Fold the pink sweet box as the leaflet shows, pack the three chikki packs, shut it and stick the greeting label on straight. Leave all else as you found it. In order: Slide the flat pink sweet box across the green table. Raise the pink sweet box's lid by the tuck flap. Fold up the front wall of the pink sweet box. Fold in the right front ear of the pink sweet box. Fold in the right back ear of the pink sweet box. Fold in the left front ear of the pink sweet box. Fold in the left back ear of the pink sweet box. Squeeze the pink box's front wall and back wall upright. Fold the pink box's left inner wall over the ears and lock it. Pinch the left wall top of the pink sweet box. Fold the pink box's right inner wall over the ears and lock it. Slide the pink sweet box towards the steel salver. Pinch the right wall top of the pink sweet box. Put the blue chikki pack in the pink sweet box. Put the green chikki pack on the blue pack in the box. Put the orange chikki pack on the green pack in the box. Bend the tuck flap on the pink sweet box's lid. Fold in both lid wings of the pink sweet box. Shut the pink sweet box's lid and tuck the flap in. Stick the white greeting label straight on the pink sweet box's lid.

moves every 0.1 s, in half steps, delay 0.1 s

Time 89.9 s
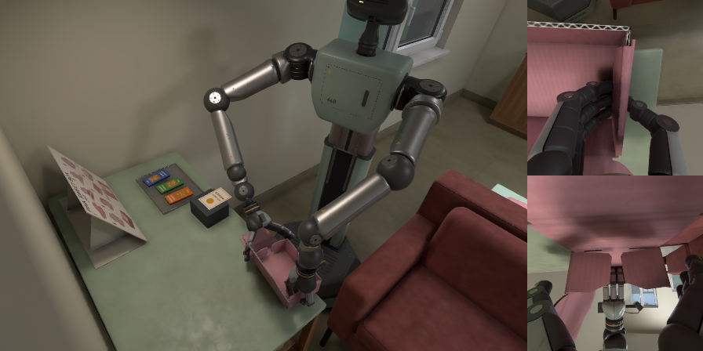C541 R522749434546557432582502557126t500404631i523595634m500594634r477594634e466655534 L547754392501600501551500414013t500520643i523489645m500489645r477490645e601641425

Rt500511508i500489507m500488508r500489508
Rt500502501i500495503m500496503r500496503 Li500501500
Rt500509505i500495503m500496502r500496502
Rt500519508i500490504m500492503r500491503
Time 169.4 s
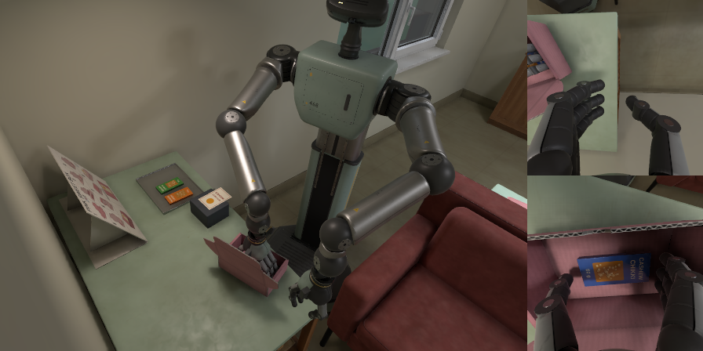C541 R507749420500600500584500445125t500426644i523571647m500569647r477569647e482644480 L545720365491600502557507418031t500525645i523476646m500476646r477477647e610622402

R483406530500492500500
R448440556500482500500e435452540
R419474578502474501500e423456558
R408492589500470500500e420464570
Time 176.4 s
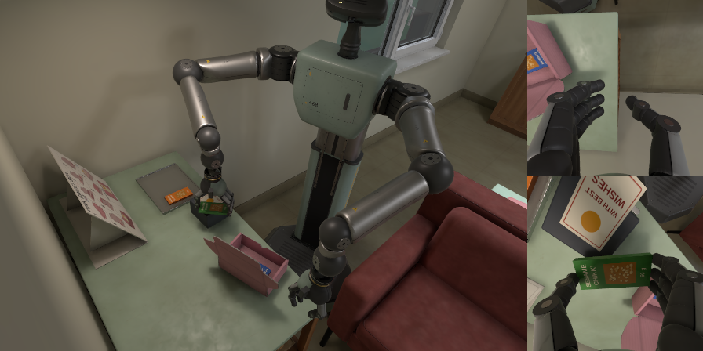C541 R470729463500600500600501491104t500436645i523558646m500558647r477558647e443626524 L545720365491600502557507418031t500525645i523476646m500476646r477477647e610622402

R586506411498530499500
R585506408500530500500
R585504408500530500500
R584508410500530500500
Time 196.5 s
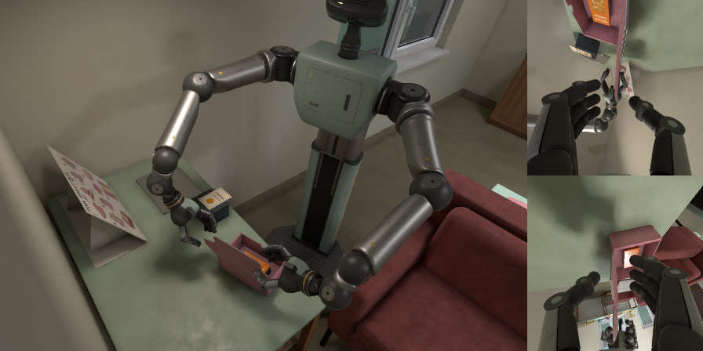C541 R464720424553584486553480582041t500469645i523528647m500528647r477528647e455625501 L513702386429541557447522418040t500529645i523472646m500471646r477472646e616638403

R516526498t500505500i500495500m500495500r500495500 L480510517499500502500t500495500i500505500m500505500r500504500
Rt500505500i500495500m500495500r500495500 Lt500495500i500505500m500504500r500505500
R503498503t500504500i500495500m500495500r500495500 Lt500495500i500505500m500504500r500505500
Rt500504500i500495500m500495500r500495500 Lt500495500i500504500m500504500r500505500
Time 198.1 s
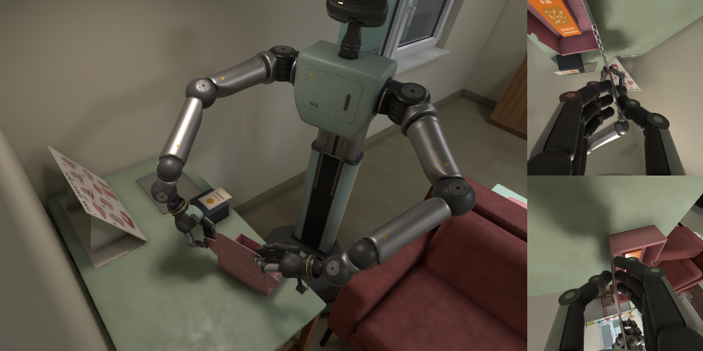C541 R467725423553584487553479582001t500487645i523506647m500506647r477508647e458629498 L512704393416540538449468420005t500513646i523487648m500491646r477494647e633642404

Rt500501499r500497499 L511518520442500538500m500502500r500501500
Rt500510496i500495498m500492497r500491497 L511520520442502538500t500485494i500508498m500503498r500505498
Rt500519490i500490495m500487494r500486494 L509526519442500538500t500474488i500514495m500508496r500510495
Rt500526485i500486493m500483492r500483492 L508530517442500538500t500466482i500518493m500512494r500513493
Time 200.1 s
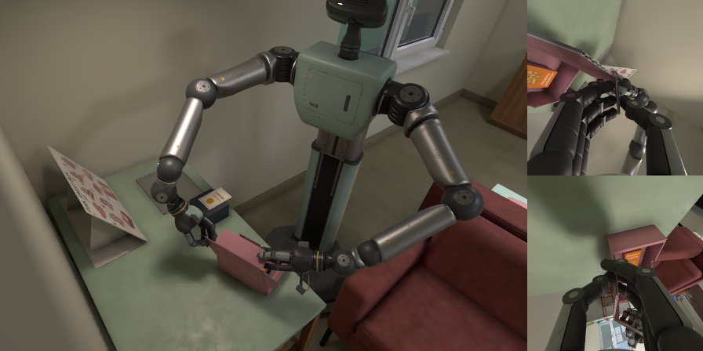C541 R467725423553584488553479582000t500493643i523490640m500507647r477505646e458630498 L515708397404523519471416454002t500514645i523490646m500494645r477498644e645651409

L494482493540500472500t500511499i500490500m500487501r500484501
L499486491532502477500t500513500i500488501m500485502r500482502
L526480485521502487500t500512500i500487501m500486501r500483502
Rm500477488 L553470477512500492500t500511500i500487500m500487500r500485501
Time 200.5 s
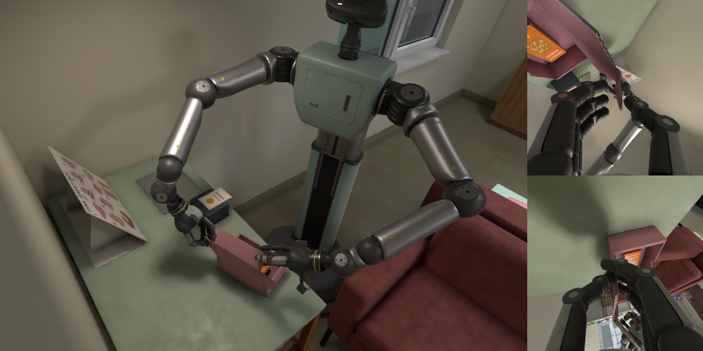C541 R466725423553584488553479582000t500493643i523490640m500507647r477504646e458629498 L515706395410533527457438434026t500524645i523479646m500481646r477482646e643645407

L564460469521500487500t500507500i500492500
L557456459533500475500t500504500m500494500r500494500
Rr500489495 L537478455539498456500
L517504460535496439500
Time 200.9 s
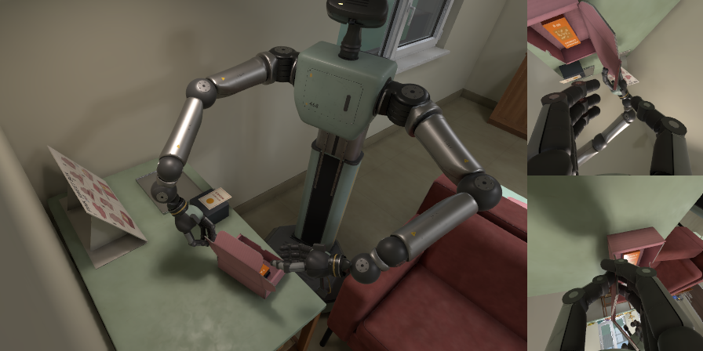C541 R467725423553584488553479582000t500493644i523490640m500507647r477503646e458629498 L528698387415540534451459424045t500532645i523469647m500470646r477470647e650638407

L502530470524496428500e386436471
L496548479514496421500
L494554482508498425500
L496550485507498433500
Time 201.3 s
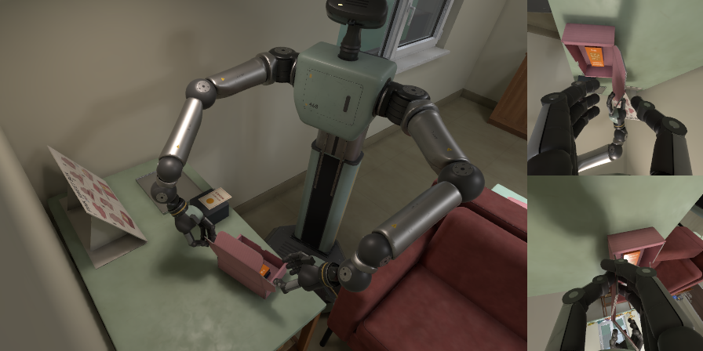C541 R467725423553584488553479582000t500493644i523490640m500507647r477503646e458630498 L529707381443571541443502418046t500533645i523469647m500469647r477469647e629626402

L494538489503498447500
Rm500476487r500490495 L495516496501500472500
hold
hold
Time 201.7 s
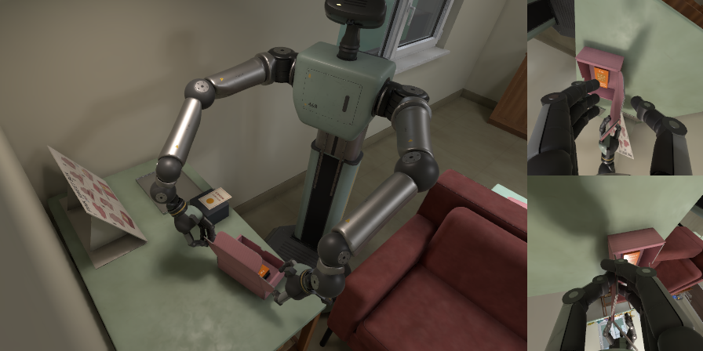C541 R466725423553584487553479582000t500493644i523490640m500507647r477503646e458629498 L529714378466583544448522418046t500533645i523469647m500469647r477469647e602622404

hold
hold
R501498503500502500500 L486518507498504499500t500499500i500501500m500501500r500501500
R501498503500506500500t500519489i500501501r500491496 L474538510498508499500t500495500i500505500m500505500r500505500
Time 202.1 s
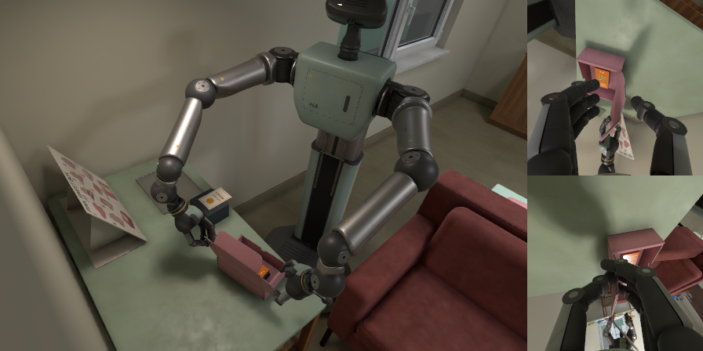C541 R466725423553584487553479582000t500493644i523490640m500507647r477503646e457630498 L529715378466583544447522418046t500533645i523469647m500469647r477469647e601622404

R500498504500506500500t500518490i500502501m500477487r500492496 L468548513498508499500
R500498504502506501500t500517491m500478488 L471542512498506499500t500495500i500505500m500505500r500505500
R503496503501506503500t500516491i500502501r500493496 L483524508497504501500t500495500i500505500m500505500r500505500
R505496504499508502500t500516492r500493497 L496508505t500495500i500505500m500505500r500505500
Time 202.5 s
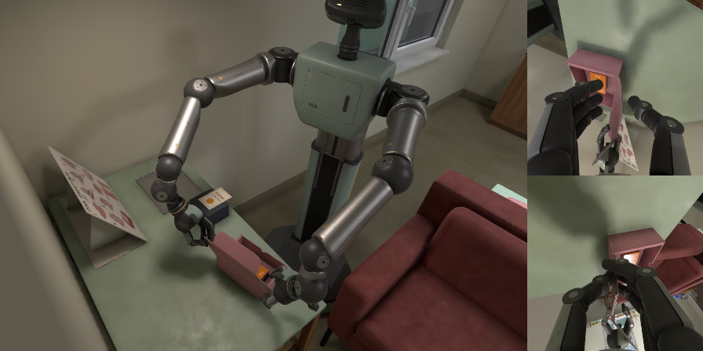C541 R466725423552584486556478580000t500493644i523492641m500507647r477504646e456630500 L522724380470584545443522421036t500528645i523474647m500474647r477475647e590629408

R503496503500508500500 Lt500495500i500505500m500505500r500505500
R503496503500506500500t500515492r500493497 Lt500495500i500505500m500505500r500505500
R501498503500506500500m500479489 Lt500495500i500505500m500505500r500505500
R501498503500506500500 Lt500495500i500505500m500505500r500505500
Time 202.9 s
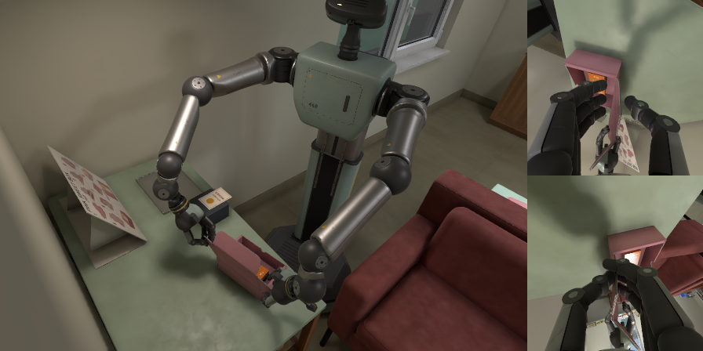C541 R466725423551584483560479577000t500492644i523492641m500507647r477504646e454630503 L522725380469584544442521421025t500523645i523480647m500480647r477480647e589630409

R503496503499506502500 Lt500495500i500505500m500505500r500505500
R503496503501506503500 Lt500495500i500505500m500505500r500505500
R502496505502508501500 Lt500495500i500505500m500505500r500505500
R503496503500510500500 L507498505501496498500t500495500i500505500m500505500r500505500
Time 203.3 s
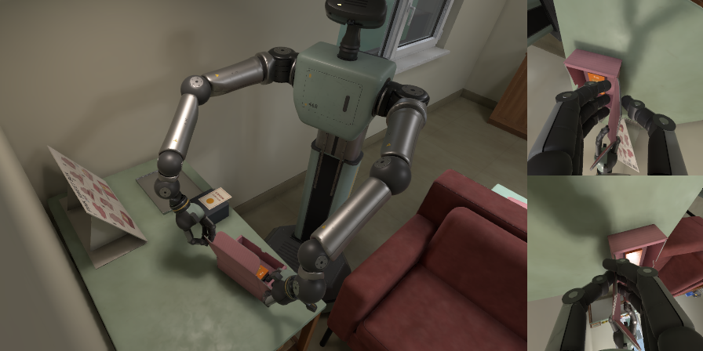C541 R466725424550585482563479574000t500492644i523492641m500507647r477504646e453630505 L522725380469584544442521421014t500517645i523486647m500486647r477486647e589630409

R508496508503524503500e486498529 L512500514498476495500t500495500i500505500m500505500r500505500
R514494513505540509500 L516498524495456491500t500501500i500505500m500505500r500505500
R520490513507550509500 L520492528493446491500i500505500m500505500r500505500
R523490512507552509500 L516490529491442492500i500505500m500505500r500505500
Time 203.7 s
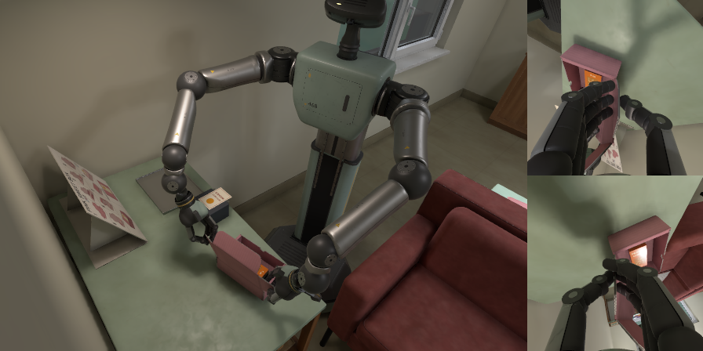C541 R468725425542587474579480558000t500492644i523492641m500506647r477505647e448629512 L523725383464587535462521410006t500515645i523492647m500491647r477492647e601629405

R521492507507552509500 L510492526491442492500t500493498i500502499m500502499r500502499
R519494506505552509500 L504494526491442490500t500484494i500504497m500504497r500505497
R520494504506550507500 L500494526493444491500t500477490i500507496m500507496r500509495e527502498
R523494503508550508500 L499496528493444491500t500479490i500507496m500507496r500512494
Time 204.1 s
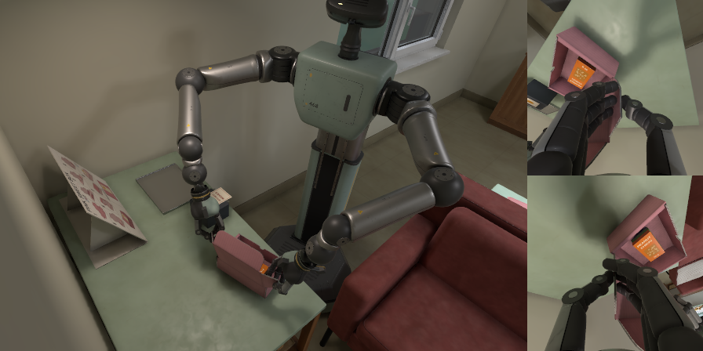C541 R472723426524591465596484524000t500492644i523492641m500506647r477505647e445631520 L525723388460591513505516401000t500513644i523496645m500495645r477492647e620632402

R524494499507550509500 L498496525491442490500m500509496r500513494
R527494498505550509500 L496496524491440490500t500484492i500503499m500511495r500514494
R527496498505552509500 L493496525491442492500
R527500498502552512500e522504453 L493498527489442495500r500513494
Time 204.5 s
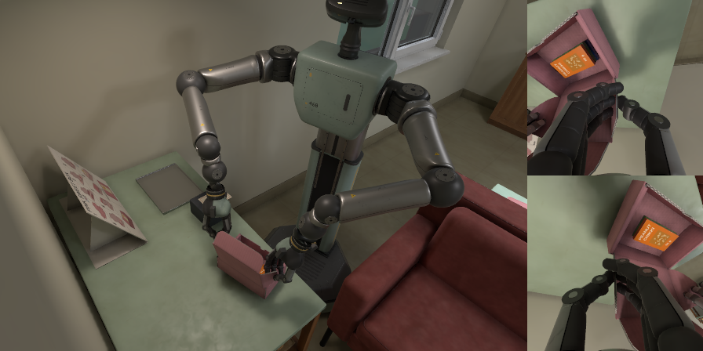C541 R477723426504593464599490487000t500492644i523492641m500506647r477506647e446632518 L524723393465593491547509412000t500510643i523502642m500494645r477493646e620632402

R528502501494550515500e524504454 L496502529485444500500m500512495e456510505
R530504506488550517500e526512455 L497506532478446506500e451512507
R531508513479548519500t500515493i500501501e529522458 L501510533471450512500
R532516518471542522500 L505516535468456519500
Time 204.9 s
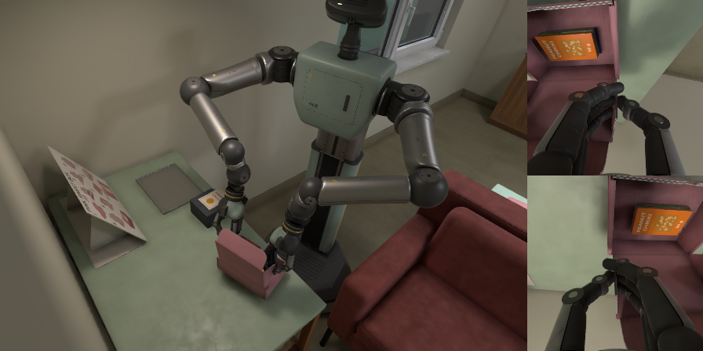C541 R482724426480590462588499453000t500492644i523493641m500506647r477506647e451633508 L523723398472590467577501437000t500509643i523503642m500494645r477493646e612634403

R532522522464534524500 L507524534463466525500
R528526525457524525500 L512530533459476530500
R525534528453514528500e532564481 L514538532457488534500
R520540528452508530500e536556476 L518544529455496535500
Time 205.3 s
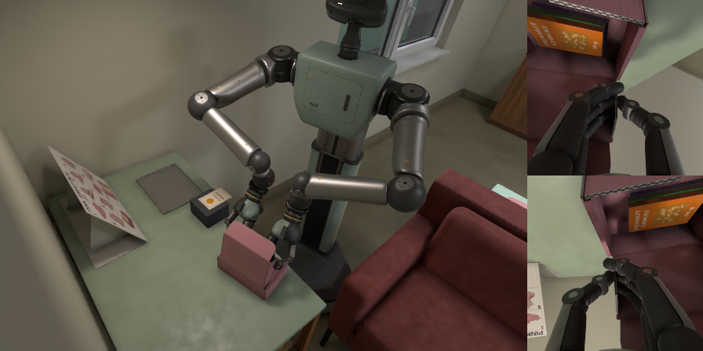C541 R488728430456571445577497436000t500491644i523493642m500506647r477506647e458643502 L524728405466571438589503455000t500509643i523503642m500494645r477494646e603643406

R518548529452502531500e549540462 L521550527453500534500
R510546526457500529500e555532454 L518546519455502529500t500485493m500513494
R504528517472498519500e543522466 L510528507471502518500
L504510500
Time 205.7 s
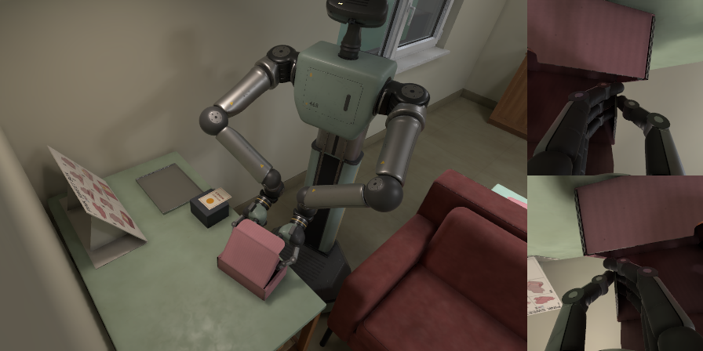C541 R491736435444539426578493437000t500491644i523493642m500506647r477506647e467653495 L528736410453538420588507452000t500509643i523503642m500494645r477495646e592650412

hold
hold
Lt500493497m500507497r500506498
L502500501t500500499m500501500r500501500
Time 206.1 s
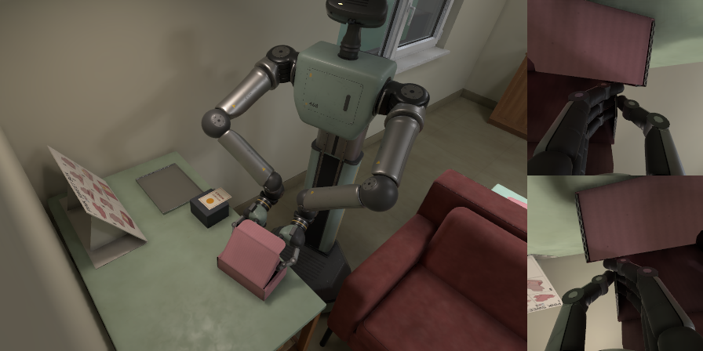C541 R491737435444536425578492438000t500491644i523493642m500506647r477506647e470654494 L528737410453536420587507452000t500509644i523503642m500494645r477494646e589651414

Lt500501500i500499500m500499500r500499500
hold
Lt500500499i500498500m500498500r500499499
Li500498500
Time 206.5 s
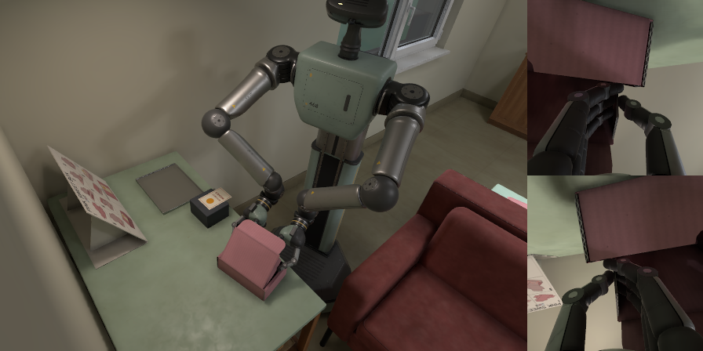C541 R491737435444536425578492438000t500491644i523493642m500506647r477506647e470655494 L528737410453536419588507452001t500512644i523502642m500493646r477492646e590651413

Lt500504500i500494501m500495500r500495500
Lt500510500i500485503m500490500r500488500
Lt500515501i500481504m500487501r500487501
Lt500519500i500480503m500486501r500487501
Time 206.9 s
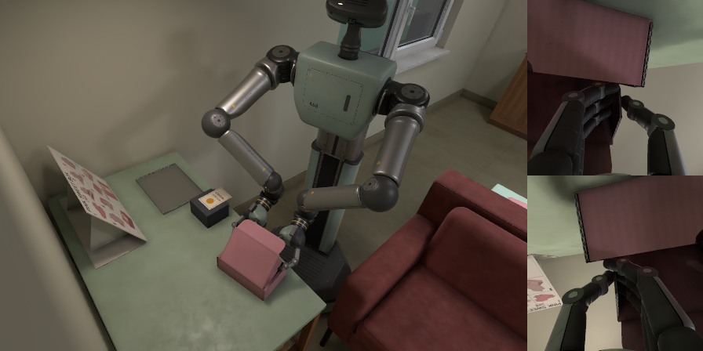C541 R491737435444536425578492438000t500491644i523493642m500506647r477506647e469655494 L528737410453536419588508453014t500518644i523493644m500486646r477485646e590651413

Lt500516500i500482502m500487501r500488501
L501498503t500512500i500484501m500487500r500488500
Lt500509500i500486500m500488500r500488500
Lt500505500
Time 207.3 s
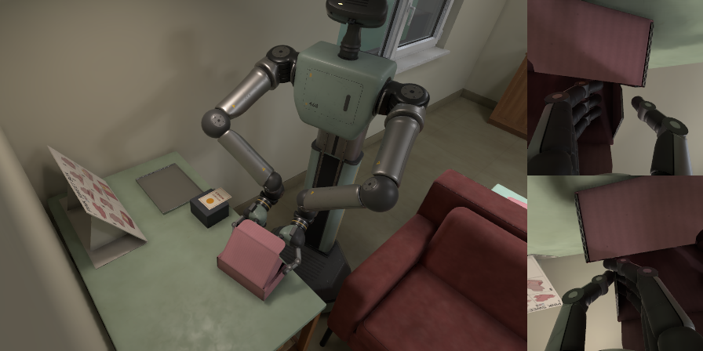C541 R491737435444536425578492438000t500491644i523493642m500506647r477506647e469655494 L528737410453536419588508452046t500535645i523472647m500471647r477471647e590651413

Lt500502500r500495500
hold
Rm500479488 Li500499500
L501498503
hold
L503498503
hold
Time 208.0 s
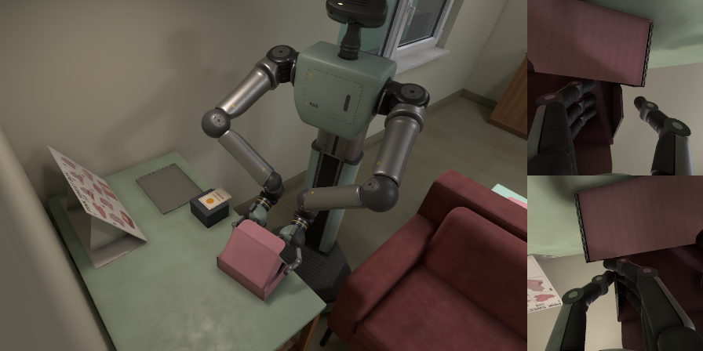C541 R491737435444536425578492438000t500491644i523493642m500506647r477506647e469655494 L528737410453536419588508453056t500538645i523465646m500465647r477465647e590652413

L500498504
L500496504
hold
L510494513500502500500
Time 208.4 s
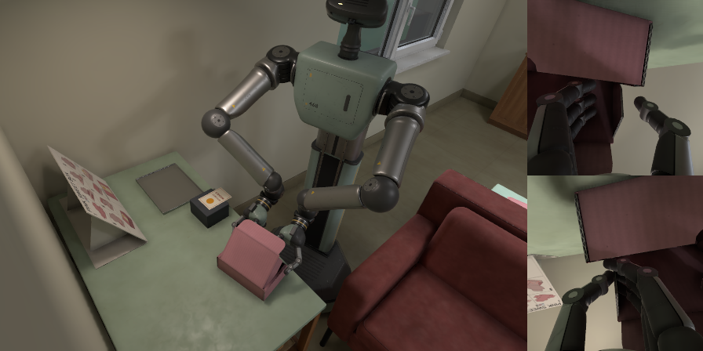C541 R491737435444536425578492438000t500491644i523493642m500506647r477506647e469655494 L528737410453536419588508453056t500538645i523465646m500465647r477465647e590652413

L520484528502504501500
L538478529504504500500
L554478512509504495500
L566480483516502489500
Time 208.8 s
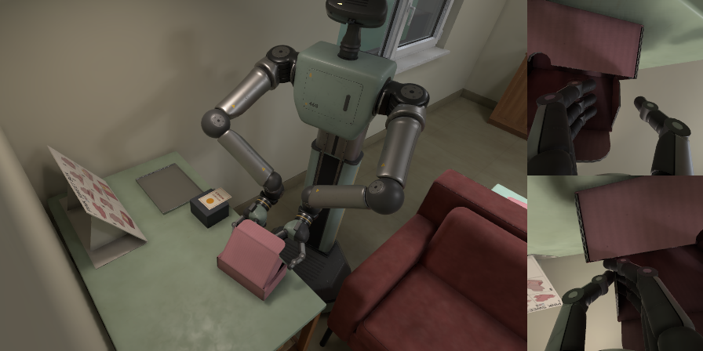C541 R491737435444536425578492438000t500491644i523493642m500506647r477506647e469655494 L532734415452538421587508451056t500538645i523465646m500465647r477465647e595652412

L570482454522500485500
L555474428530490480500e515370470
L520456408543478475500e565382471
L491442405554472471500e599424473
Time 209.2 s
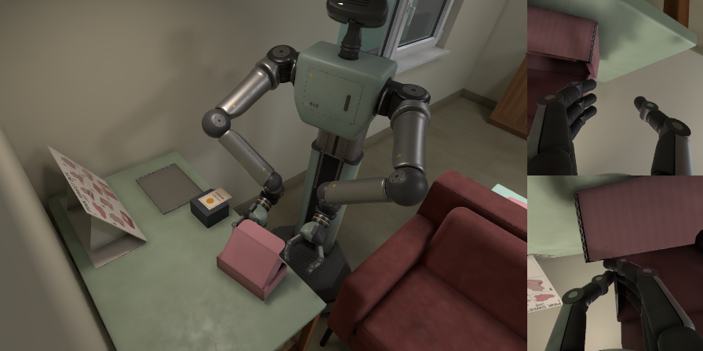C541 R491737435444536425578492438000t500491644i523493642m500506647r477506647e470654494 L546730406457555429588508453056t500538645i523465646m500465647r477465647e602633405

L477436405556472472500e580464486
Re502494494 L467440434556488472500e532468496
L449450487559516475500
L433460534556538481500
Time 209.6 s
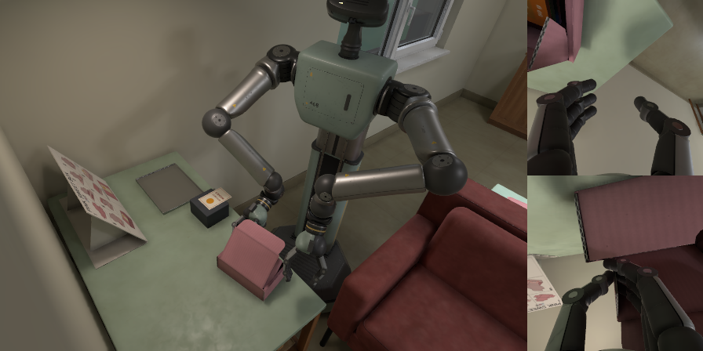C541 R491737435444536425578493438000t500491644i523493642m500506647r477506647e470654494 L542719387481586452595504469056t500538645i523465646m500465647r477465647e617621402

L429470563549550486500
L434484572543554490500
L438492569541552491500
L447506558531538494500e430504516
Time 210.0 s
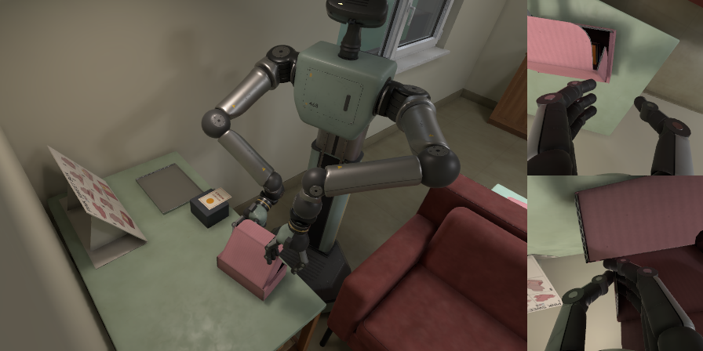C541 R491737435444536425578492438000t500491644i523493642m500506647r477506647e470655494 L528713398483598493580510441056t500538645i523465646m500465647r477465647e609617403

L461526540517520496500
L480532522
L493518510502502501500
hold
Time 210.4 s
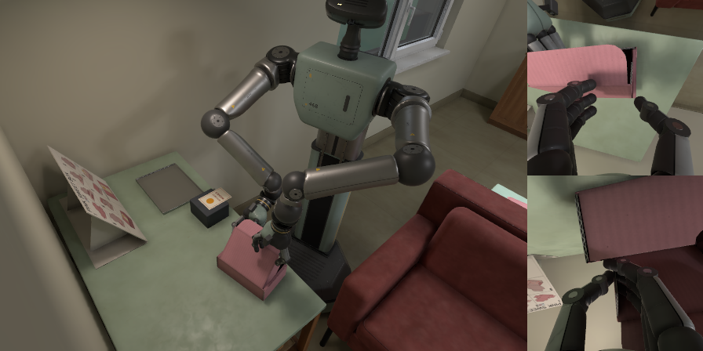C541 R491737435444536425578492438000t500491644i523493642m500506647r477506647e469655494 L519717407486599510569517429056t500538645i523465646m500464647r477465647e598619405

hold
hold
hold
Rt500512495m500483491r500494498
Rt500505498m500493497r500498499
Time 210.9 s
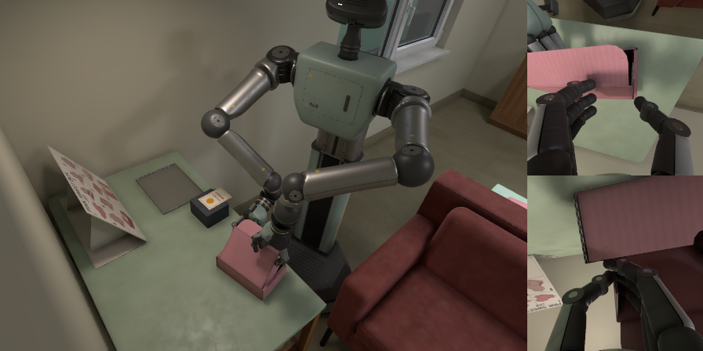C541 R491737435444537426578492438000t500491644i523493642m500506647r477505646e469655494 L519718407486598511568518429056t500538645i523464646m500464647r477465647e598620405

R501500503t500499500m500501500r500501500
Ri500501500 Li500500501
Rt500499500i500502500
Rm500501499r500501499
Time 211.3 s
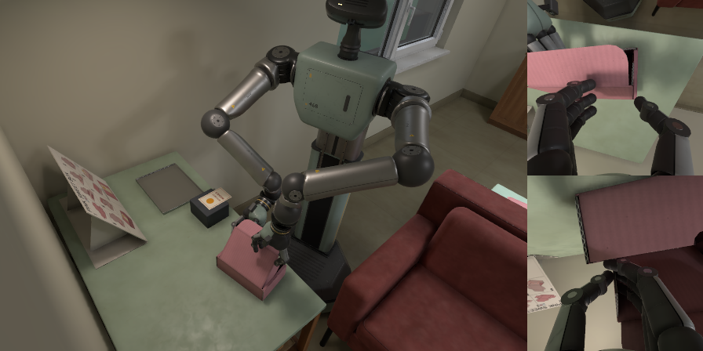C541 R491737435444537426578492438001t500489645i523494642m500508647r477507647e469655494 L519718407486598511568518429056t500538645i523464647m500464647r477465647e598620405

Rt500498500i500504501m500503500r500502500
Rt500494500i500510502m500507500r500508500
Rt500489499i500517503m500509500r500510500
Rt500485499i500521503m500511500r500512500
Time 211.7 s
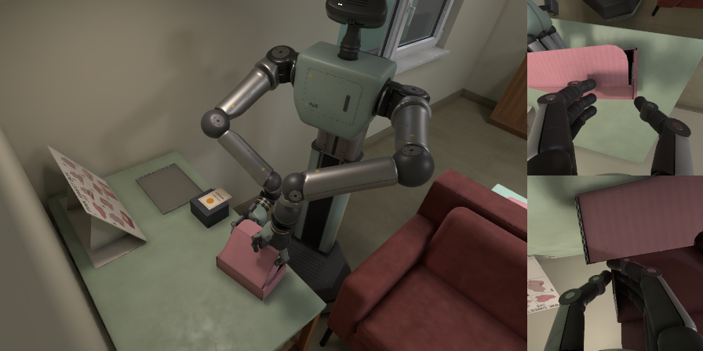C541 R491737435444537426578492438008t500485645i523500643m500512647r477511646e469655494 L519718407486598511568518429056t500538645i523464647m500464647r477465647e598620405

Rt500485499i500518503m500509500r500509500
Ri500512502
Rt500499500 Li500500499
Rt500504500
